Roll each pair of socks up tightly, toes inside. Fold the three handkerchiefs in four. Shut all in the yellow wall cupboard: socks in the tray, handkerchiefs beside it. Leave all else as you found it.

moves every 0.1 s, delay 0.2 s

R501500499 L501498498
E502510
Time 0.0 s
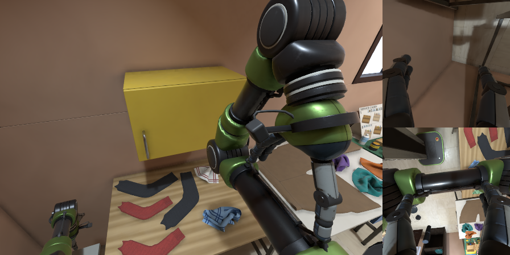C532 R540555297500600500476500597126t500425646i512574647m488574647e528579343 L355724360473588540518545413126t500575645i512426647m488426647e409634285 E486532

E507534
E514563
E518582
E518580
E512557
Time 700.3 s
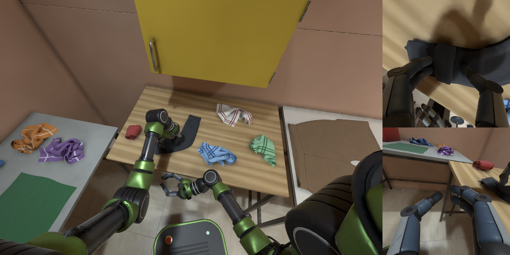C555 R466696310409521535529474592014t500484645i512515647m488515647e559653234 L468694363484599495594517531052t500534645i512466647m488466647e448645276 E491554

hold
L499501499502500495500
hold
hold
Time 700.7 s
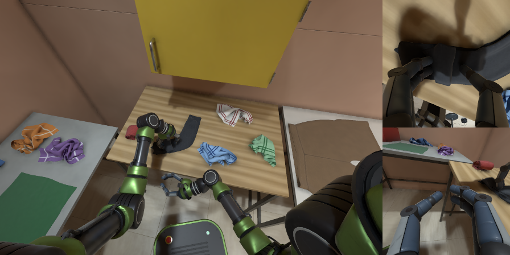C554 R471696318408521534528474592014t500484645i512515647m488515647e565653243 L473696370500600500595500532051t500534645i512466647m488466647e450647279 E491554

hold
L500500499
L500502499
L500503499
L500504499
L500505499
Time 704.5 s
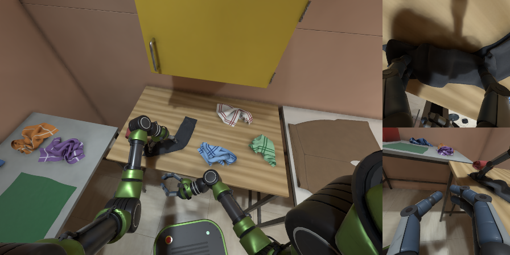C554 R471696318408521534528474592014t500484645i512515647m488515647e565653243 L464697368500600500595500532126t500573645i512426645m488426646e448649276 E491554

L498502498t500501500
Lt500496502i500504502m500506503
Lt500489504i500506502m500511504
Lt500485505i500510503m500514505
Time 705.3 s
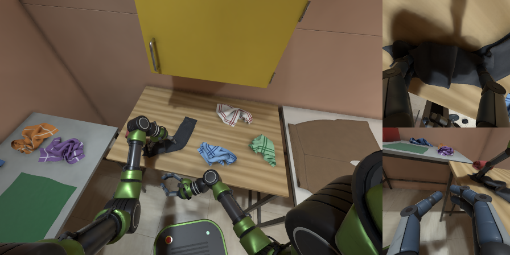C554 R471696318408521534528474592014t500484645i512515647m488515647e565653243 L463697368501600501595499532122t500570647i512432648m488430648e447649276 E491554

L500499499500500500500t500498500i500501500m500502500
L499496498t500499500i500499500m500501500
L499492497499501500500t500500499m500499500
L499487497t500501499i500499499m500498499
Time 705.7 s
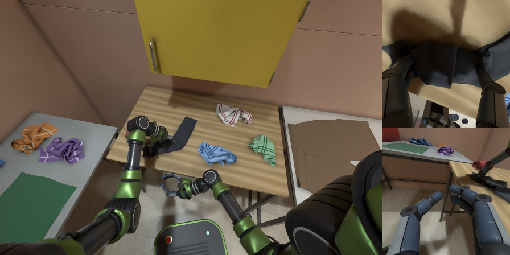C554 R471696318408521534528474592014t500484645i512515647m488515647e565653243 L463696368501600501595499532119t500569647i512433648m488432648e447649276 E491554

L499483497t500500499m500499500
L497484497t500496502i500504501m500504501
L495486497500500499500t500500499i500500499m500501499
L493489497t500500499i500499500m500499500
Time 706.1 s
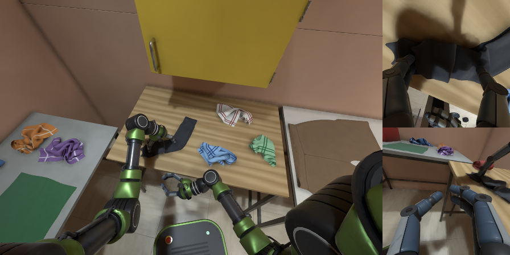C555 R466696310409521535529474592014t500484645i512515647m488515647e559653234 L458692359501600500595499531120t500568646i512432647m488431648e441648268 E491554

L492490497t500497500i500501500m500501500
L492490497501500499500t500498499i500503499m500502499
L493490497t500497499i500503499m500506499
L493490497t500498499i500502499m500501499
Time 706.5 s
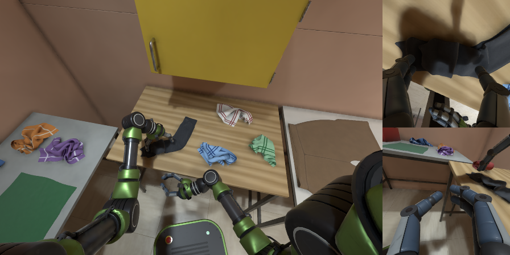C555 R466696310409521535529474592014t500484645i512515647m488515647e559653234 L456688358502600500595498531116t500566647i512433648m488433648e441648268 E491554

L493490497500500499500t500496499i500504499m500503499
L493491497t500495500i500505500m500504500
L493491497500500499500t500495500i500505500
L493490497t500495500i500505500m500504500
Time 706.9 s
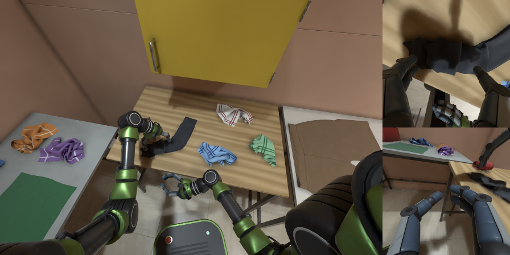C555 R466696310409521535529474592014t500484645i512515647m488515647e559653234 L454685358503600501595497531107t500562645i512439647m488438647e440649268 E491554

L493491497m500504500
L495493497i500503500m500504500
L497496498t500497500i500502500m500501500
Lt500493501i500505501m500503501
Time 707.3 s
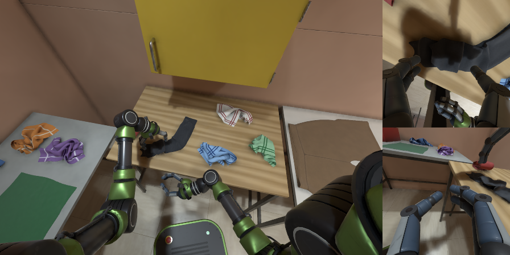C555 R466696310409521535529474592014t500484645i512515647m488515647e559653234 L451683357504600501595496531096t500557645i512444646m488443647e439649268 E491554

Lt500500501i500501500m500502500
Lt500502500
hold
L498502499501501497500t500497500i500505500m500504500
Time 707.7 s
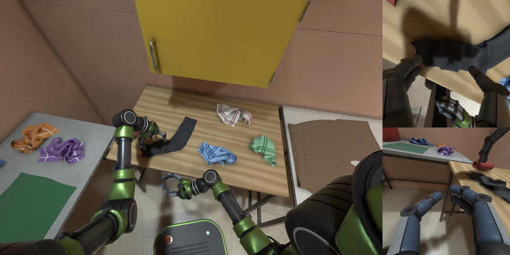C555 R466696310409521535529474592014t500484645i512515647m488515647e559653234 L451682357504600501595496531091t500554646i512447647m488445647e439649268 E491554

L494506499502502492500t500496500i500505500
L490510499503504488500t500489500i500512500m500511500
L488513499504504486500t500489500i500505500m500511500
L487514499504505486500t500489500i500511500m500511500
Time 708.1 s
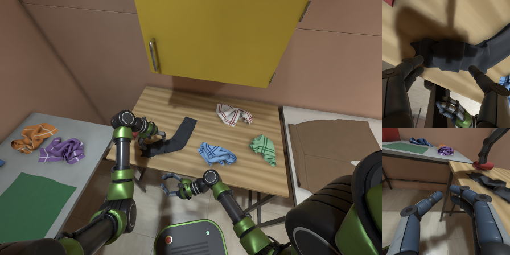C555 R466696310409521535529474592014t500484645i512515647m488515647e559653234 L450683357508600502595491529086t500552646i512450647m488449647e438649267 E491554

L487514498505505485500t500489500i500511500m500511500
L489512498504504487500t500497500i500504500m500502500
L493511498503502490500t500498500i500502500m500502500
L496510499502501493500t500495500i500505500m500505500
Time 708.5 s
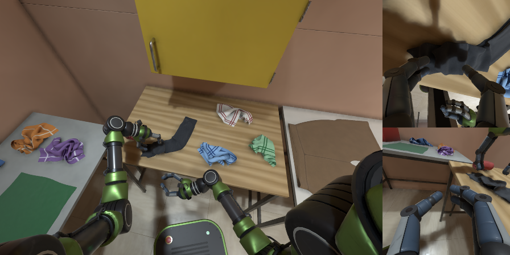C554 R471696318408521534528474592014t500484645i512515647m488515647e565653243 L451688365525597506594474524060t500539646i512462647m488462647e441649274 E491554

L498510499501500495500i500505500m500505500
L498509499501500496500t500495500i500505500m500505500
L498509499501500496500t500494500i500505500m500506500
L498508499501500497500i500505500
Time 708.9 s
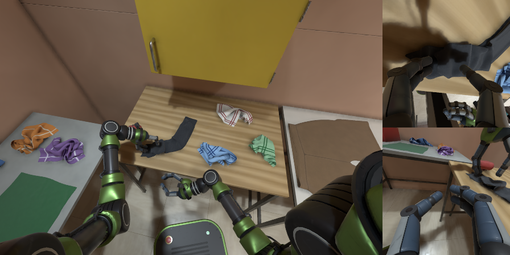C554 R471696318408521534528474592014t500484645i512515647m488515647e565653243 L450692364533594507591466522051t500534646i512466647m488466647e439649273 E491554

Lt500496499i500503500m500503499
Lt500499500i500503500m500502500
Lm500501500
Li500501500m500501500
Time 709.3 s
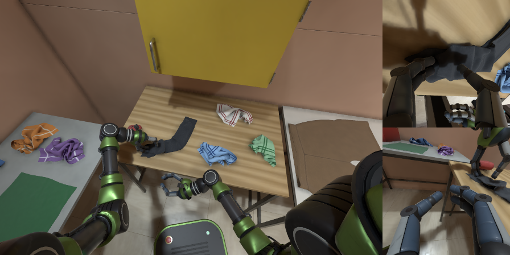C554 R471696318408521534528474592014t500484645i512515647m488515647e565653243 L449694364536593508590463522042t500529646i512470647m488471647e438649273 E491554

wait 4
L501499499
hold
hold
L502500499499500504500
L502501499498500509500
L503502499497500513500
L503502500497500514500
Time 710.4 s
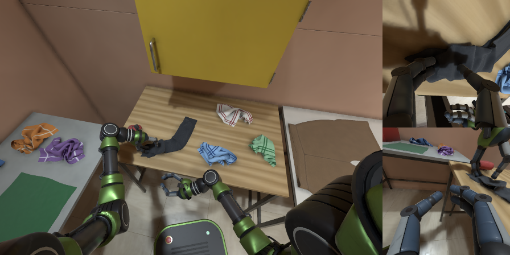C554 R471696318408521534528474592014t500484645i512515647m488515647e565653243 L449694364534594508591465522041t500530646i512472647m488472647e438649273 E491554

L503502500497500514500
L503502500497500513500t500496500i500504500m500504500
Lt500496499i500503500m500502500
L500500499500500502500t500496500i500503500m500503500
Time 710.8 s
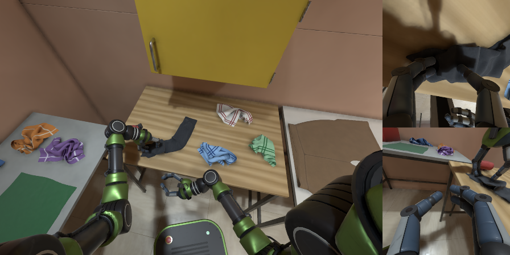C554 R471696318408521534528474592014t500484645i512515647m488515647e565653243 L450695364519598504595480523041t500529646i512472647m488472647e440649274 E491554

L499500499501500497500t500497499
L498500499501500495500t500494499i500504499m500504499
L498500499501500495500t500491497i500507498m500507498
L498500499501500494500
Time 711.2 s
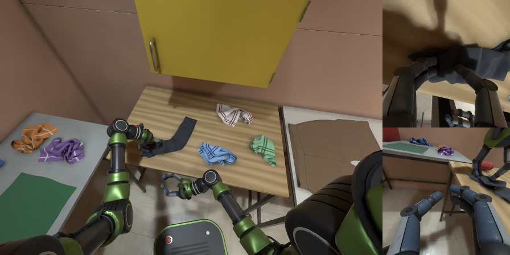C555 R466696310409521535529474592014t500484645i512515647m488515647e559653234 L445695357516599503596483522033t500525645i512475647m488475647e435649266 E491554

L498500499502500494500t500494498i500506499m500506499
L498499499502500494500
L498499498502500495500t500497500i500503500m500503500
L498499498501500494500t500497500i500503500m500503500
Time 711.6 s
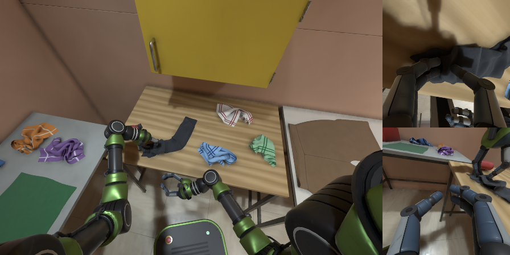C555 R466696310409521535529474592014t500484645i512515647m488515647e559653234 L444695357523597505595477522017t500516643i512482645m488482645e434649266 E491554

L498500498501500494500t500497500
L498500499501500494500t500497500i500503500m500503500
L498500499502500495500t500497500i500503500m500503500
L498499499502500495500
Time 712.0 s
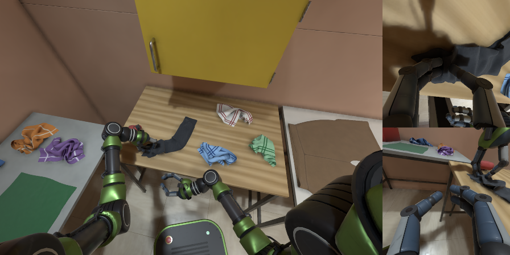C554 R471696318408521534528474592014t500484645i512515647m488515647e565653243 L449696364529595506593470522011t500513643i512485645m488485645e439649273 E491554

Lt500497500i500503500m500503500
hold
L501500499500500499500t500497500i500503500m500503500
Lt500497499i500503499m500503499
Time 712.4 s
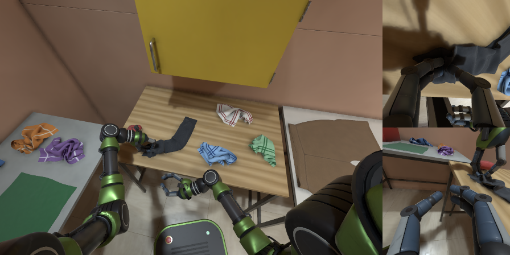C555 R466696310409521535529474592014t500484645i512515647m488515647e559653234 L443695356534594508591465521005t500510643i512488645m488488645e432649265 E491554

Li500503499
Lt500497499i500503499m500503499
Lt500498500
Lm500502500
Lm500502500
Lt500498499i500503500
L499497499t500497499
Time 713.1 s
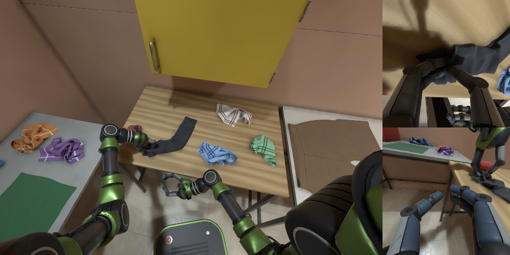C554 R471696318408521534528474592014t500484645i512515647m488515647e565653243 L448696364535593508591465522000t500507643i512491645m488491645e438649273 E491554

L497494499m500502499
L496491498i500503499m500503499
L495491498
L494492497t500497499
L492494498
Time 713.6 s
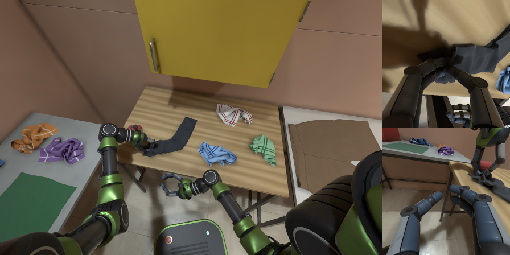C555 R466696310409521535529474592014t500484645i512515647m488515647e559653234 L442694356535594508591465521000t500507643i512491645m488492645e432649265 E491554

L491495498i500503499
L491496497
L490496496
L489497496
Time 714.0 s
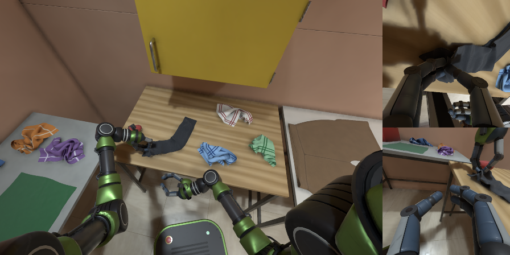C554 R471696318408521534528474592014t500484645i512515647m488515647e565653243 L445692363535593508591465522000t500507643i512491645m488492645e437649273 E491554

L490498497
hold
hold
hold
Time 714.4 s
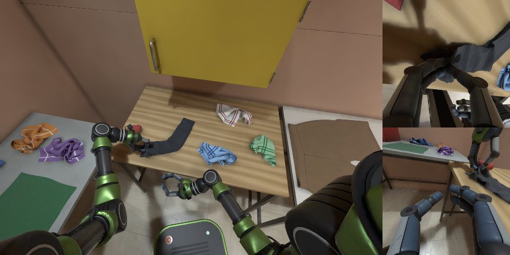C554 R471696318408521534528474592014t500484645i512515647m488515647e565653243 L441692362535593508591464522000t500507643i512491645m488492645e436649273 E491554

hold
L501500496500499500500
L502500493500497500500
L503501490500496500500
L504501489500495500500
L504501489500494500500
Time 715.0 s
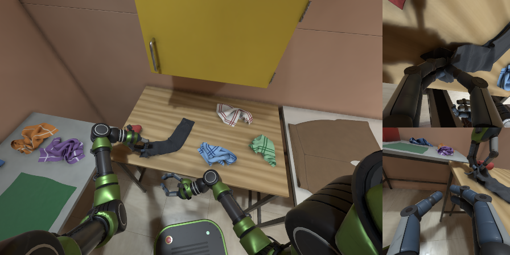C555 R466696310409521535529474592014t500484645i512515647m488515647e559653234 L436691354535593508591464522000t500507643i512491645m488492645e430649264 E491554

L505501489500494500500
L505501489500494500500
L506501489500493500500
L507501489500493500500
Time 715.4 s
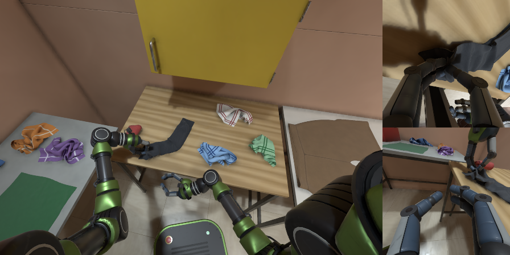C554 R471696318408521534528474592014t500484645i512515647m488515647e565653243 L442692358534594510589465529000t500507643i512491645m488492645e438651267 E491554

L507501488500493500500
L507500489501493500500
L508500489501493500500
L508500489500493500500
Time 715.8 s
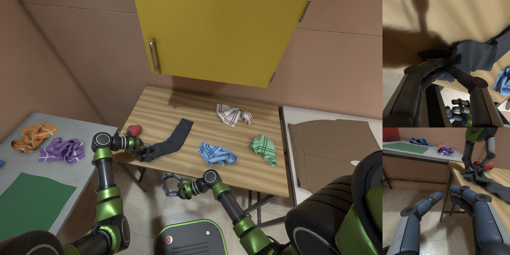C554 R471696318408521534528474592014t500484645i512515647m488515647e565653243 L444693355533594513587465535000t500507643i512491645m488492645e441653261 E491554

L509500489500493500500
L509500489500493500500
L509500490500493500500
L509499491500493500500t500497499
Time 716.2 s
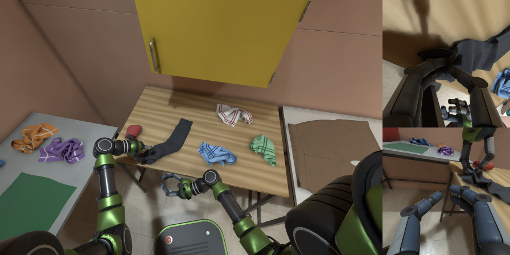C554 R471696318408521534528474592014t500484645i512515647m488515647e565653243 L447693352532594516583465542000t500507643i512491645m488492645e443654254 E491554

L509499491500493500500
L509499492500493500500
L509500492501494500500i500504499
L509500493500494500500
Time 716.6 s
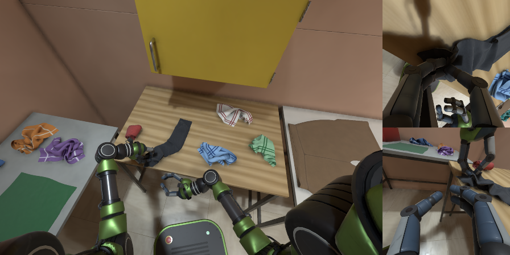C554 R471696318408521534528474592014t500484645i512515647m488515647e565653243 L450693349530594518580465549000t500507643i512491645m488492645e445655249 E491554

L508500494500495500500m500503500
L506499496500496500500t500496499
hold
Lm500503499
